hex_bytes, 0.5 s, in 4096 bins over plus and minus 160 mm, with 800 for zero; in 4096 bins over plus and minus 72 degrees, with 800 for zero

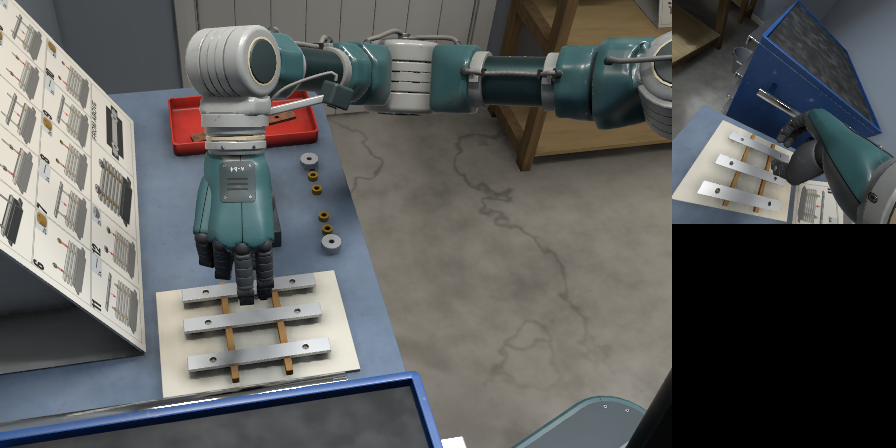R -56 662 568, 0 100 -1, 7 -1 -100, 27, tips 15 26 124, 24 67 125, 7 68 125, -10 40 66, -21 39 60. Camera 782, 3 72 70, 100 -5 0

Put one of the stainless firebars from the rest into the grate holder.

812926B818037F575AB71800800800800800800800800800800800800800800800
